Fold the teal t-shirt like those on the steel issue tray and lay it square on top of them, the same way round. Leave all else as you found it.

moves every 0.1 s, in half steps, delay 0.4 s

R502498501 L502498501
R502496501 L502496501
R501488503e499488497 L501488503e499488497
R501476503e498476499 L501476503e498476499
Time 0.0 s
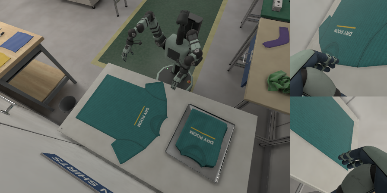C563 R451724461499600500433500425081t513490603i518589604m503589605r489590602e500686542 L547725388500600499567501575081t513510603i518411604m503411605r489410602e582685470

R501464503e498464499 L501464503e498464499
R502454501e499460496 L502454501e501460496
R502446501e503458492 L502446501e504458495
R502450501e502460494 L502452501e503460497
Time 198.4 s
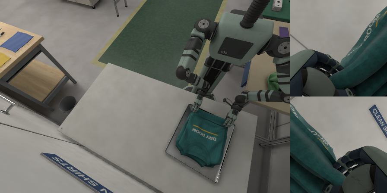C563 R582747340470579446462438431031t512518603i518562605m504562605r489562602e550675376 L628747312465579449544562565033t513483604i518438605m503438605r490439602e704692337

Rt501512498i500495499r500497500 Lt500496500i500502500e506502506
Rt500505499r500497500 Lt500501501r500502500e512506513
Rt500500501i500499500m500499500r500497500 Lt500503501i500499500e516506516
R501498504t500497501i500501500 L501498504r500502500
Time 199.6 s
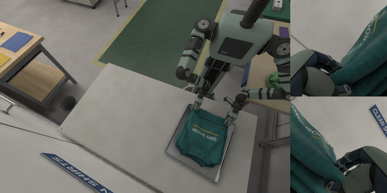C563 R583747343471580447462439430021t513525604i518558605m504558604r489554602e550676376 L630747315466579449544561566023t513475604i518440605m503440605r490444602e709694342

R501454515516500491500t500494500i500503500m500504500r500508500 L507452509514500490500t500506500i500499500m500499500r500494500e530476500
R496450505518500491500 L502448501517500489500t500507500m500498500r500493500
R491450497519500490500 L500450494519500488500
R485456488519500490500 L495454483519500488500i500499500
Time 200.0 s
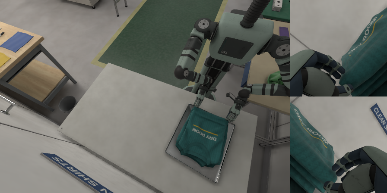C563 R587742350474584453460446426022t513523604i518558605m504558605r489554602e546676379 L634741322469584455546555570022t513475604i518440605m503441605r490446602e717693347

R479462480519500490500 L488460475519502488500
R480472478516498491500 L483470475516502491500
R484480484511498493500 L489480483511500493500
R489484490508500494500 L493484489508500494500
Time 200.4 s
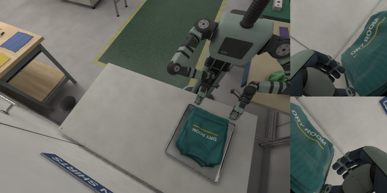C563 R586733350480591464456458420030t513518604i518561605m504561605r489561602e536674385 L635732321477591465550542576030t513482604i518439605m503439605r490439602e720687344

R491486490508500494500 L489486494510502497500
R489488490508498496500 L494488492508502494500
R488486487508498496500 L497490490509500493500
R488484485508500494500 L496490486511500493500
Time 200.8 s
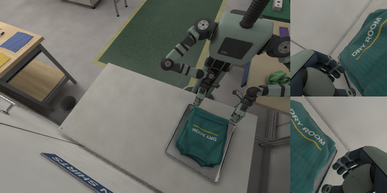C563 R582727346486596475454471416031t513518604i518561605m504561605r489561602e526678399 L632726315483596476553530579031t513482604i518439605m503439605r490439602e723672336

R486486487508500494500 L498490482511500493500e463470466
R486486487508500496500 L500490483512498491500e460472463
R485480482510500495500 L497484480512498489500e454474463
R481472476515500493500 L493476472517500487500
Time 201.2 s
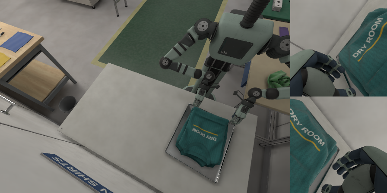C563 R580724343490598482454479414031t513518604i518561605m504561605r489561602e526685407 L630723312487597482554523581031t513482604i518439605m503439605r490439602e721664331

R474470472520500492500 L489472464520500486500
R471470469520498490500 L487472464520498486500
R472472471520498490500 L487470466520498486500
R475472474520500492500 L488472468519500488500e460464482
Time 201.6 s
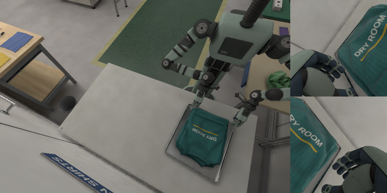C563 R577721339494599489453488413031t513518604i518561605m504561605r489561602e530693411 L630720308492599489555513583031t513482604i518439605m503439605r490439602e714660326

R478472478517500493500 L488474473517500489500e466460482
R481476481515498495500 L489478477514500490500e465462486
R484482484513500494500e514500477 L492480480512500491500e470468489
R488484487508500494500e516492472 L493484483508500494500e477474494
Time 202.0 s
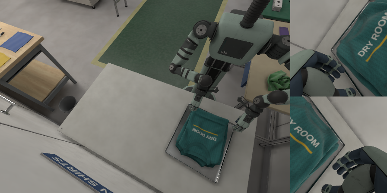C563 R571715333503600505453506412031t513518604i518561605m504561605r489561602e545704409 L627714300503600505554495584031t513482604i518439605m503439605r490439602e705653320

R491488490505500498500 L495490490506500496500e480480495
R495492496504500499500 L498492495503500497500e486486497
R496494499 L498494499e488488498
Le494498498
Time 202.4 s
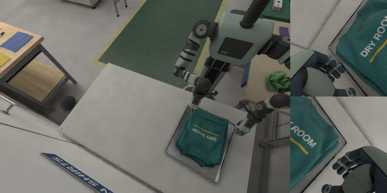C563 R567711329508598516454518413031t513518604i518561605m504561605r489561602e551704401 L625710295509598515553482583031t513482604i518439605m503439605r490439602e698645317

hold
hold
hold
hold
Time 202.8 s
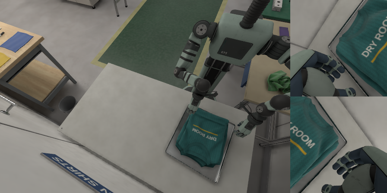C563 R566709328509598518454521413031t513518604i518561605m504561605r489561602e553702398 L625708293511598517553480582031t513482604i518439605m503439605r490439602e695641317

L499498502
R500500500 L497498501
hold
L499500502
hold
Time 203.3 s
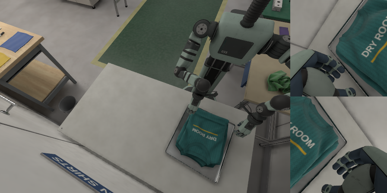C563 R566709328509598518454521413031t513518604i518561605m504561605r489561602e553702399 L625708293511598517553480582031t513482604i518439605m503439605r490439602e695641317

hold
Ri500501500
Rt513504501i500509501m500504501r500501500
Rt534522494i502527497m499522503r499510501
Rt543539481i503544488m500542498r498529499
Rt530552467i504547478m500553485r497545491
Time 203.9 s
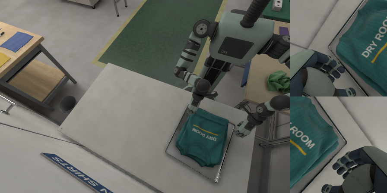C563 R566709327509598518454520413031t513518604i518561605m504561605r489561602e553702398 L625709293511598517553480582031t513482604i518439605m503439605r490439602e695641317

Rt499553462i503529483m501543479r497548479
Rt489535473m500521487
Rt488516488i501505495m500509492r499514488
Rt494505497i500505495m500505495r500504495
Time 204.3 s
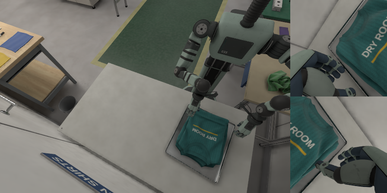C563 R566709327509598518454520413039t553544595i520596600m503593607r488581603e553702398 L625709293511598517553480582031t513482604i518439605m503439605r490439602e695641317

Ri500504496
Lt512496500i500491500m500496501r500499501
Ri500501498m500501499 Lt534478494i502472497m500478503r499490501
Lt543461481i503456488m500457498r498472500
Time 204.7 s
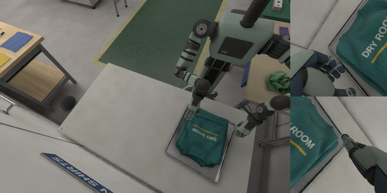C563 R566709327509598518454520413023t549586563i522618585m504625589r485620584e553702398 L625709293511598517553480582031t513482604i518439605m503439605r490439602e695641317

Lt530448467i504454478m500446485r497455491
Ri500501499 Lt501448462i503471482m500457479r496452479
Lt490465474i502485488m500479486
Lt492485487i501494494m500491492
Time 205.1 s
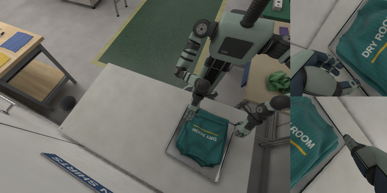C563 R566709327509598518454520413025t547587562i522620582m504629586r485621582e553702398 L625709293511598517553480582037t536472603i519420605m503425608r489433603e695641317

Ri500502498 Lt494495496i500497496m500495495r500496495
Lt496499501
R504502506498498499500 L501502509500502500500i500499499r500499499
R509506512496496501500 L502506513497504501500
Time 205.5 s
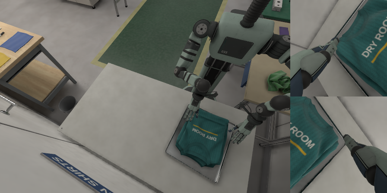C563 R566709327509598518454520413025t547587562i522621582m504629586r485621582e553702398 L625709293511598517553480582024t552416564i522382584m503376590r485381585e695641317

R517516519493494502500 L505514523494506506500t499499500
R524524523490492503500 L507522534491508507500t500499499
R532530528485488505500 L508528543488512509500
R536534532483488505500 L509532548488514511500t501500499
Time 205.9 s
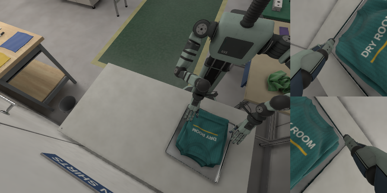C563 R567710328509598517456519412025t547587562i522621581m504629586r486621582e553703400 L625709294511598516554480582026t547414564i522380581m503372586r485378582e696642317

R537536534483488505500 L509534548487512512500
R537536534483486505500 L509536548487512512500t499500500
R535536533485486505500 L509534548488514511500
R536536532485486505500 L508534549488514511500
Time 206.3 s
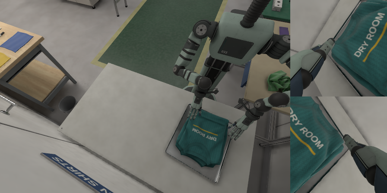C563 R574717333504600508462509408025t547587562i522621581m504629586r486621582e551707409 L626716302505600508562491578025t547413563i522380581m503371586r485378582e704646319

R536536532483486505500 L508534549487514512500
R537534532483486505500e434462502 L509534548489512513500
R534530529486488504500e429442473 L509530541490510511500
R529526525489490500500 L507524534490510509500
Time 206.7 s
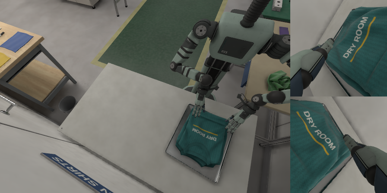C563 R581725339499600496471496404025t547587562i522621581m504629586r486621582e545707419 L628724312497600498570504572025t546413563i522380582m503371586r485378582e713653324

R522520521492494499500 L505516523492508506500
R513516517496496501500 L503510516494504504500
R504508512 L501506509
R503504510
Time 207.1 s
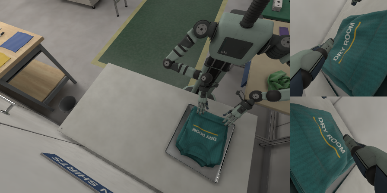C563 R588731344497599486480486403025t547587562i522621581m504629586r486621582e533698417 L630730319490599492574513566025t546413563i522380582m503371586r485378582e720659329

hold
hold
hold
hold
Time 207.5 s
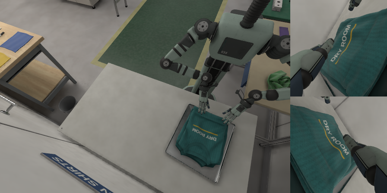C563 R590733346497599483483483403025t547587562i522621581m504629586r486621582e527685406 L630732322487598489576517563025t546413563i522380582m503371586r485378582e723662332

hold
R501500504
hold
R501500504
hold
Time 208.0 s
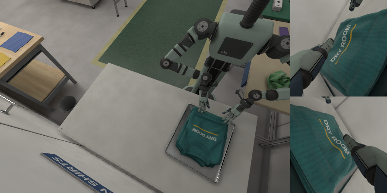C563 R590734346497599483482483403025t547587562i522621581m504629586r486621582e527685407 L630732322487598489576517563025t546413563i522380582m503371586r485378582e723662332

hold
R498506499497500501500 L498506499499500502500
R496514494496500501500 L496514494
R493526485494500500500e498480480 L489528488497500503500
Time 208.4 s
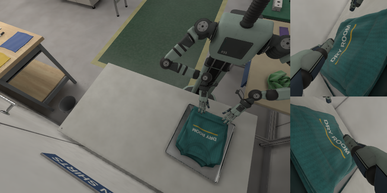C563 R590734346497599483482483403025t547587562i522621581m504629586r486621582e527685406 L630732322487598489576517563025t546413563i522380582m503371586r485378582e723662332

R490540480494500500500e502474469 L486540480494500506500
R484548473491500501500e511478462 L483550475493500508500
R481554470489500502500e520494467 L481558470493500508500
R483558471489500502500e523508476 L480562472493500508500
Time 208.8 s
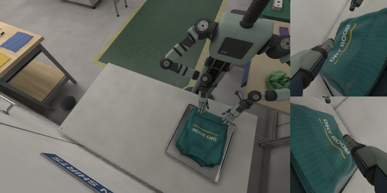C563 R589737344496598481482480404025t547587562i522621581m504629586r486621582e526681403 L629736320485598488575519563025t546413563i522380582m503371586r485378582e722664332

R483558475491500501500 L485560478493500508500
R488556487 L492556487
R491550497497500501500 L498552493497500501500e479534505
R495538502 L501538498
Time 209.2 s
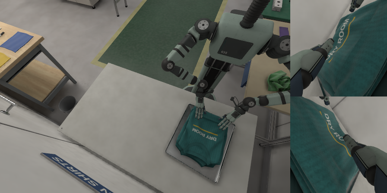C563 R585749337495596473483473405025t547587562i522621581m504629586r486621582e530679395 L625748313479596483574526562025t546413563i522380582m503371586r485378582e716673331

R499522504 L502522501
R499512504 L502510501
R499506504i501500499 L502504501
R499498504m500498503 L500496500m500501501
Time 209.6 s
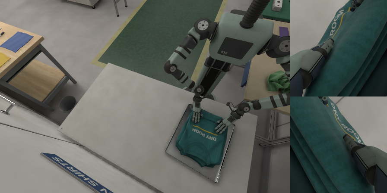C563 R583760334494596471483471406025t547587562i522621581m504629585r486622582e534683394 L624759311477596481574529561025t546413563i522380581m503371586r485378582e711680332

R499490502503500499500m500497503r499499502 L500488500r500501501
R499476502i500500499m500497503 L500472500m500501502
R497460501r499499502 L498458499
R494454494i500501498r500499501e476482513 L494454494m500501500
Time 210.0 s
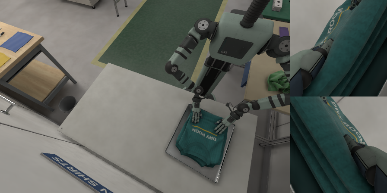C563 R583760334494595470483470406026t547587562i523622580m504631584r486623580e534684394 L624760311477595481574530561026t546413563i523379581m504370585r485378581e711680332

R491456484i500501499m500501499r501500500e476488519 L489456483
R483466471i500502498e479494522 L478466471
R478476460i500501498r500499500e485498520 L473476461m500501500
R475488455i500502498e493502513 L469488455m500501500
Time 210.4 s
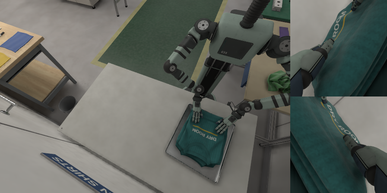C563 R583753333495596471483471406024t547587562i523620583m504628587r485622582e531680395 L624752309477596481574529561025t546413563i522380581m504371586r485379582e713676331

R474498453i500500499e501506504 L469498455m500497496
R473508455i500499500r500504495 L471506456
R475516457i500499501 L472514458
R480526467 L480526467
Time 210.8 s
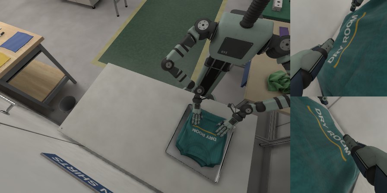C563 R579748326494596471483471406024t547587562i523620582m504628586r486619586e528679398 L619747303477596481574529561023t546413563i522380581m504375590r485379582e711673328

R484536480 L489536477
R490540492 L498542489e477528505
R494538500 L501540496e482530509
R495528502r500499500 L502530501
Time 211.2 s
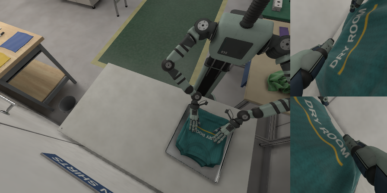C563 R573752315495596471483471406024t547587562i523620581m504629586r486619585e530681397 L612751292477596481574529561024t546413563i522380581m504374589r485379582e702674325

R499520504r499502497 L502518501m500501500
R499512504r500499500 Lm500500499
Rr500500499 Lm500500499
R497500501m499499501r500500499 L500498500m500500498
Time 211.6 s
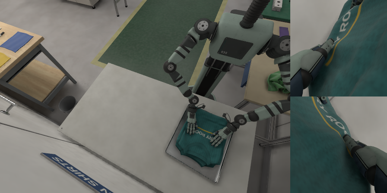C563 R571759314495596471483471406025t547587562i523620581m504629586r486620585e532683396 L612758290477596482574529561024t546413563i522380581m504373589r485379582e699679326

R497488503r500500498 L500486500m500499498
R497468501m499499502r500500498e485490507 L500466500m500499497
R497450497r499501497e480484510 L499448497m500499496
R490438486504500499500m500499500r500500498 L491436484501500498500m500497495
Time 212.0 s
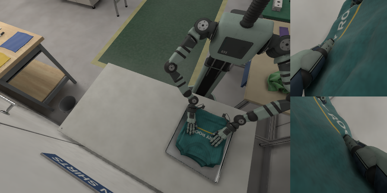C563 R571760314494595470483469406025t547588562i523621581m504629585r485621584e533684395 L612759290477595481573530561025t546413563i522379581m504373588r485378582e698680326

R481436476505500498500r500503496 L485438471503500497500m500498497
R479446469507500498500r500503496 L482446466504500495500m500499499
R479456469m500499500 L482456466504500495500
R485468478504500499500m500499500r500499501 L485468476503500497500
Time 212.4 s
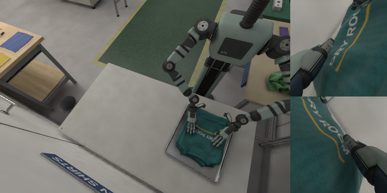C563 R570753313494596471483471406025t547587562i523620581m503629586r485619585e530682397 L612752289478596481574529561024t546413563i522380581m504373587r485378582e701676325

R489480488m500503496r500502497 L492478487
R497490497 L498488495501500498500
R500494500500500500500
hold
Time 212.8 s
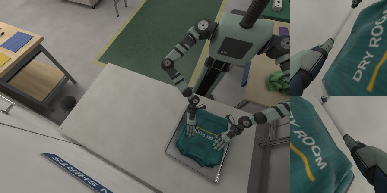C563 R566742306495597475483474405023t547587562i523620581m503625590r486619585e528676395 L608741281480597484574525562025t546413563i522380581m504371585r485378582e699669321

hold
hold
hold
R504502501 L501502504
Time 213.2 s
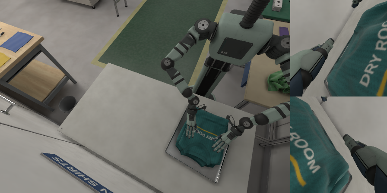C563 R565740305495597476483476405023t547587562i523620581m503626589r486619585e528675395 L607739280481597485575524562025t546413563i522380581m504371585r485378582e697667320

R509508499e510512497 L502508505499500502500
R518516498497500501500 L504516506
R525522496496500501500 L506524506497500503500
R532528492496500501500 L506530508496500505500e500528511
R535532491496500501500 L507534509496500505500
R534534493496500501500 L508536507497500503500
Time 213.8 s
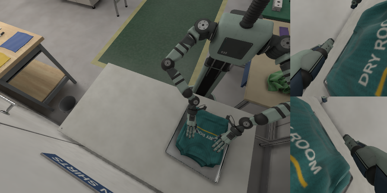C563 R566741305495597476483475405023t547587562i523620581m503626589r486619585e529676394 L608741280481597484574525562025t546413563i522380581m504371585r485378582e697668321

R527536495496500501500 L506536506497500501500
R515540499496500501500 L502536505
R503544503 L501538503
R494540506e516522503 L499534502
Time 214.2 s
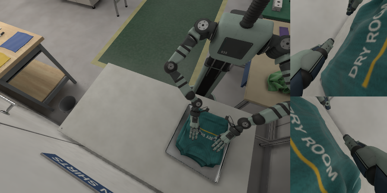C563 R573748302495596473483473405023t547587562i523620581m503626589r486619585e535680390 L609748282478596482574528561025t546413563i522380581m504371585r485378582e698673323

R486530510 L499528502
R486518510 L501518503
R486510510m500500499r499502496 L501510503
R488508509m499500499r498500500
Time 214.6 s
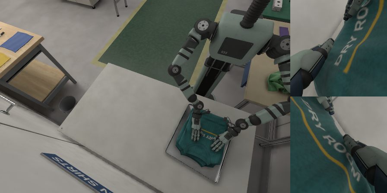C563 R576756302495596471483471406023t547587562i523620581m503626589r486619585e539683388 L610755282478596482574529561025t546413563i522380581m504371585r485378582e696677324

Rm498500499r497500499 L499502502500500500500m500500501
R494500504m498500498r497500498 L499496502
R494490504m497500497r497501497 L499488502m499501502
R494474504r497501497 L498472499
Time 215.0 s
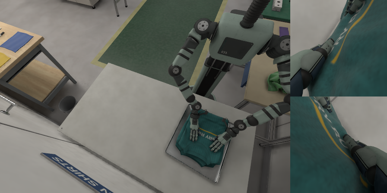C563 R574760303495595470483470406024t547587562i523621581m505628587r487621584e540685389 L610760282477596481574529561025t546413563i523379581m504371585r485378581e694679324

R493460502t499500501m498502495r498502495 L496460499m500501500
R487454500m500501500r500501498 L494454494e508482494
R473456497m501499502r501499502 L492456487
R460468494t501500500 L485466476
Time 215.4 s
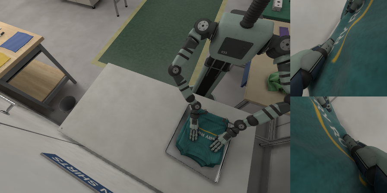C563 R573759303494595471483470406024t547587562i523621581m503628587r485621583e538684390 L610758282477596481574529561026t546413563i523379581m504371586r485378582e695678324

R448480490m501500501r501499502e481490512 L478478465
R445496487t499500500m501500500r501501500 L478496459
R449510482m500501500 L487512459
R459522479t500500499 L493526466
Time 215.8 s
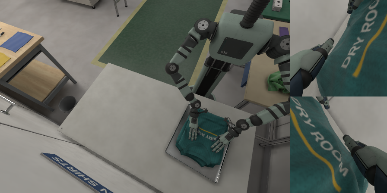C563 R570751302494596471483470406025t546587563i523620581m503629585r484622580e534680391 L609750280477596481574529561025t546413563i522380581m504372586r485378582e696674323

R472534482t501500500r500500499 L498536474
R484542492r500501498 L503540486
R492540499m500501499r500500499 L504536495
R496530501m500501498r500500501 L503526499
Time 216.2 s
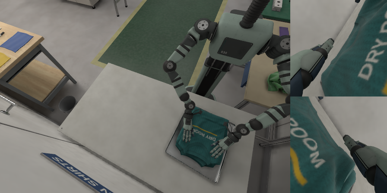C563 R559750299495596471483471406025t546587563i523620581m504628586r485622582e531678392 L605749271477596482574529561025t546413563i522380581m504372585r485378582e690674321

R497518503 L501516503
R499508504 L501506503
Rr500499500
R499494504m500501498r500499500 L499492502
